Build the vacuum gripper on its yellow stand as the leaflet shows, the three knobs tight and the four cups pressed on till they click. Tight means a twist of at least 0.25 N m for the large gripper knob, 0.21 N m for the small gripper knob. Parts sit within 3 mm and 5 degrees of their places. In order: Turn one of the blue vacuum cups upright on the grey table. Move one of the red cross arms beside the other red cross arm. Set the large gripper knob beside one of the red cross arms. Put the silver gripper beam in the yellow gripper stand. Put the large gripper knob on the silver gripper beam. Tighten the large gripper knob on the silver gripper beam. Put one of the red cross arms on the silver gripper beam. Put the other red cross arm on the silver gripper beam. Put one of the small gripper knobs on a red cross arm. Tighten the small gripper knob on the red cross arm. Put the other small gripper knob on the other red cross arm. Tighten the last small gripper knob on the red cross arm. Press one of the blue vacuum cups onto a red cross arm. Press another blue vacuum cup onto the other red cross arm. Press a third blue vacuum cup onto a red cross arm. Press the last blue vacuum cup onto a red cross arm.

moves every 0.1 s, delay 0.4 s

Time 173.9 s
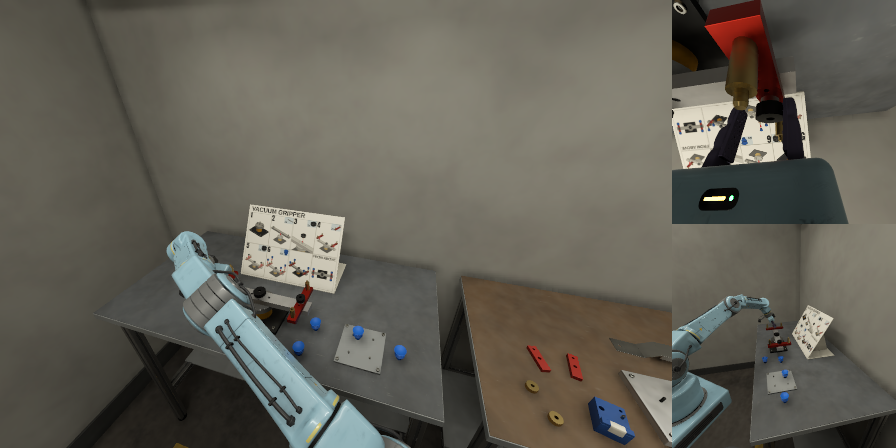C530 R393659423508593536402500521044e439601341

R501500492499456500500
R503500492500456500500
R504499492500457501500
R505500493499457501500
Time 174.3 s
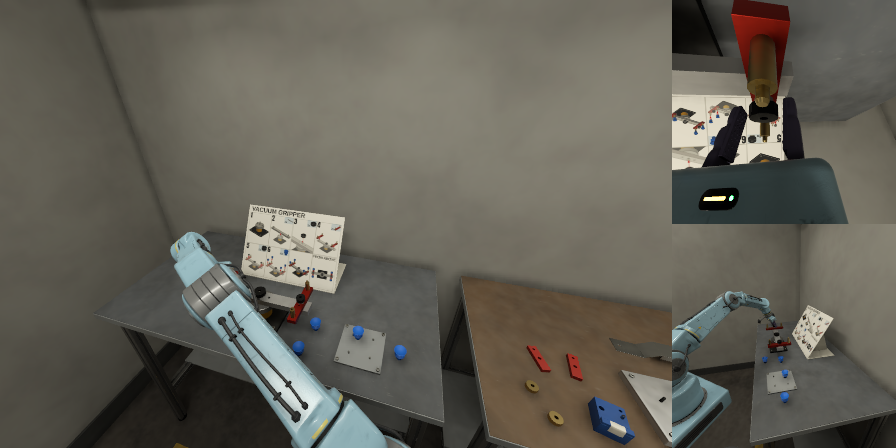C530 R391658422495593537401500486044e442592340

R506500495499458500500
R507500497500459501500
R508500498499459501500
R508501499499460500500
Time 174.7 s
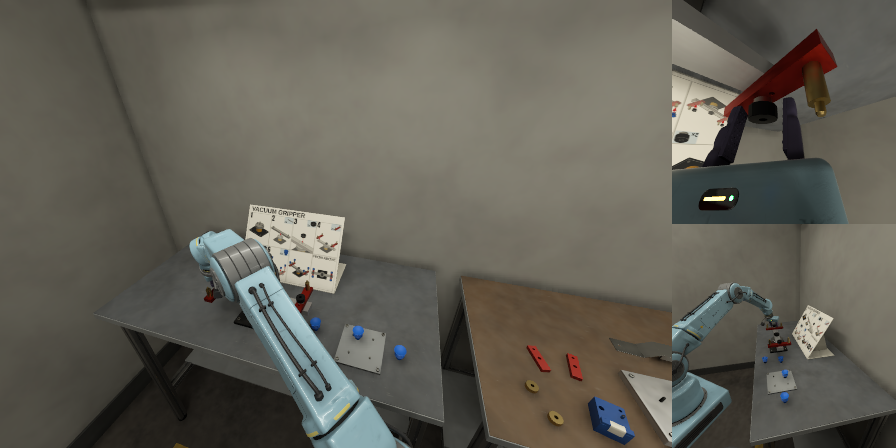C530 R392658418473593526431500427044e455583347

R507501500499461500500e511529519
R504501503499473501500
R502501506500486501460
R500500504500494500460
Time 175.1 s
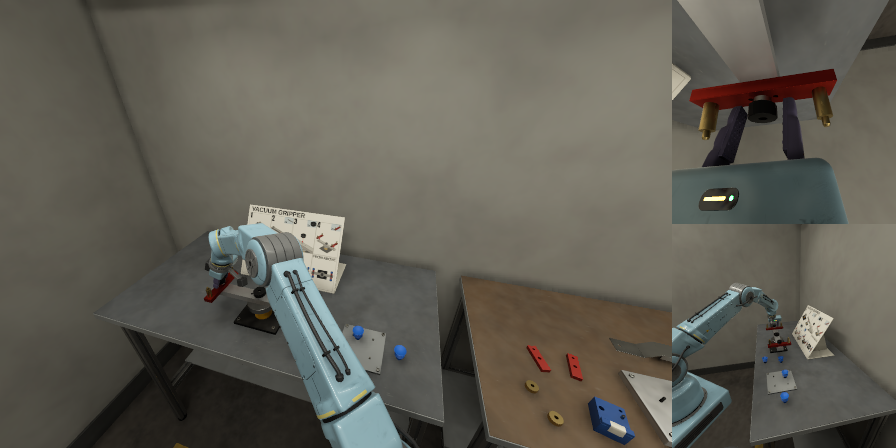C530 R395658416463593505487500401044e466586357

R500500501500499500460
R500501500500500500467
hold
hold
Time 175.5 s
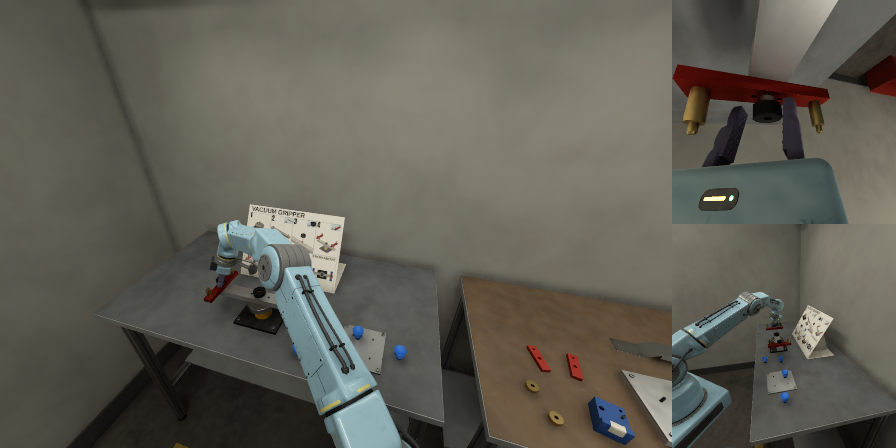C530 R397658417464593489529500404043e468596363

R500501499500502500500
R498501499500516500500e499484495
R496501500500531499500
R495502500500539499500e492472483
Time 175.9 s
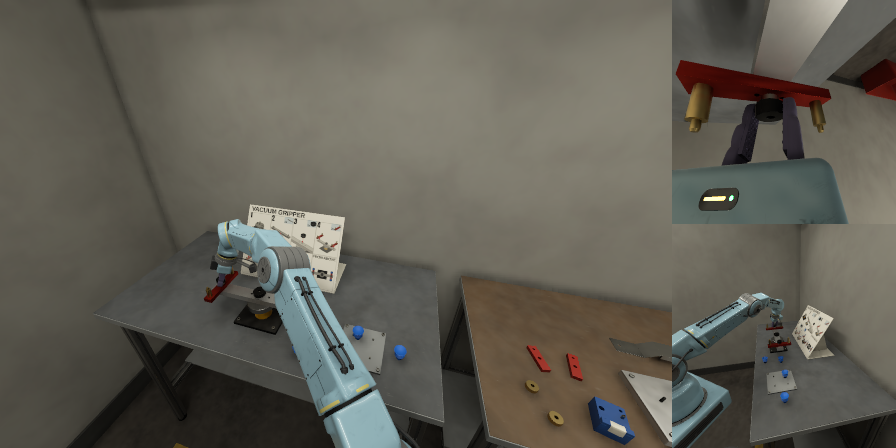C530 R397658418464593489531500405028e468598363

R495502501500540499500e485476479
R496502502500541499500
R496502503500541499500
R497502503500542499500
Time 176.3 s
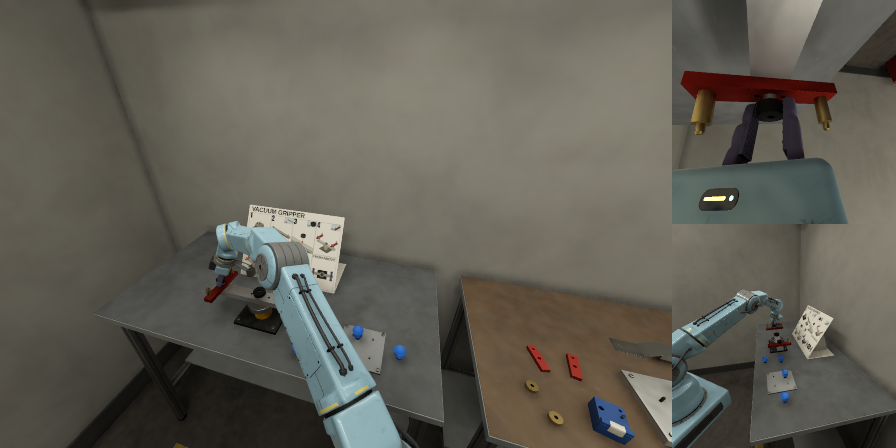C530 R396658418462593498507500400028e467592361

R497502504500543499500
R498502505500544499500
R499501505500545499500
R500501506500548499500
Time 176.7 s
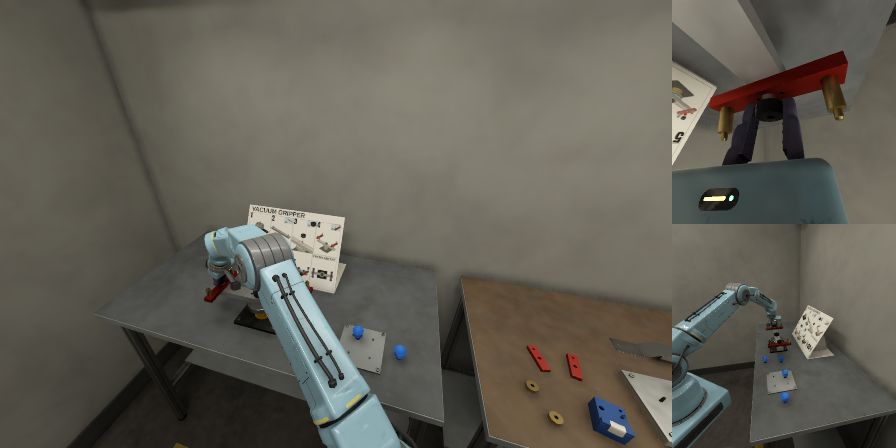C530 R394658419467592519449500414028e460583351

R501501505500546499500
R502501505500541499500
R501501502501527499500
hold
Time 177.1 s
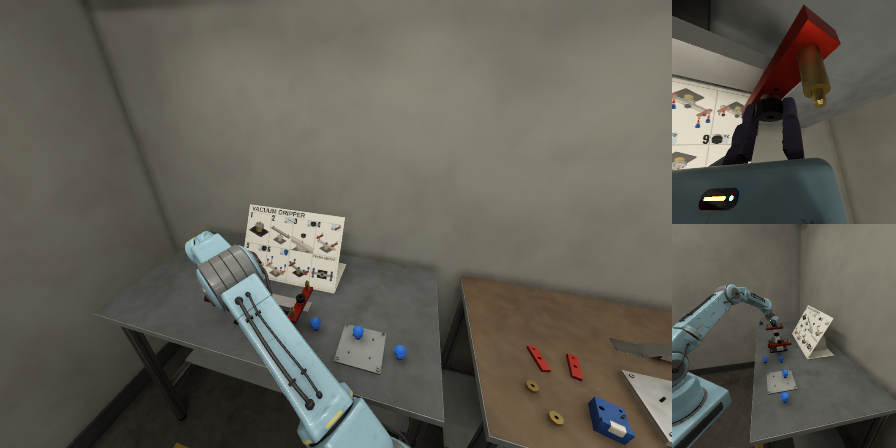C530 R393658421485593535407499463028e446586341

hold
R500501499500501499516
hold
hold
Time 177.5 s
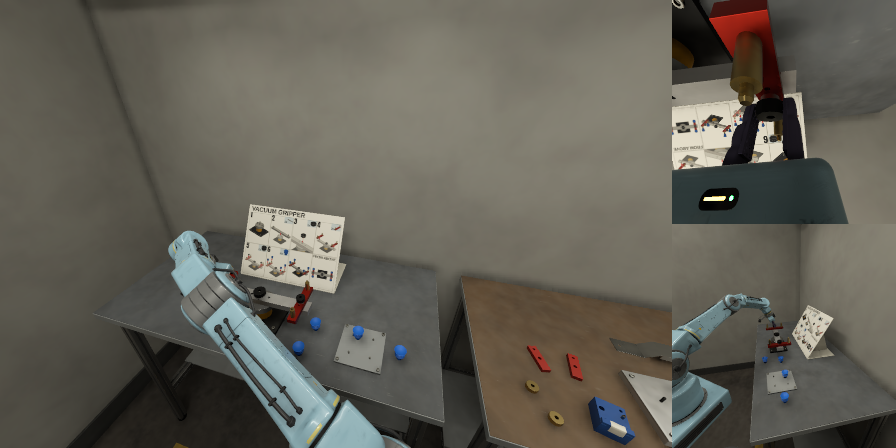C531 R393658423507593536402499520028e439600340

hold
hold
R498499501500497500500
R494499501500493500500
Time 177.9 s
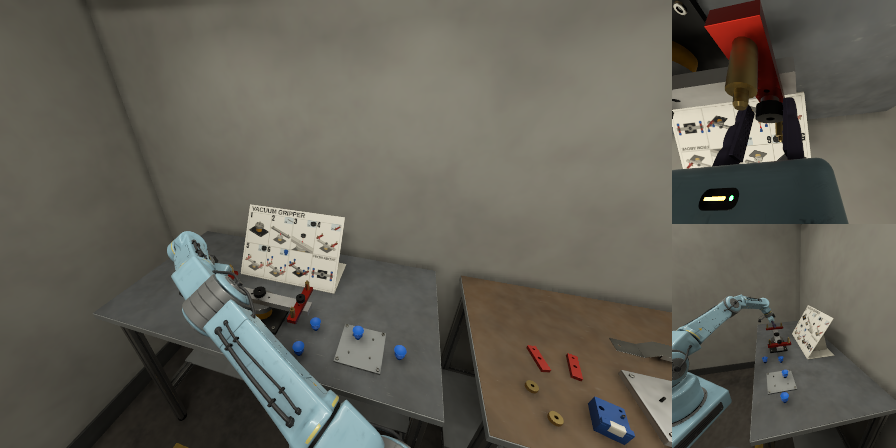C530 R393659423508593536402500521042e438602340

R494500499500482500500
R497500495500469500500
R500499492500460501500
R501500491499456501500
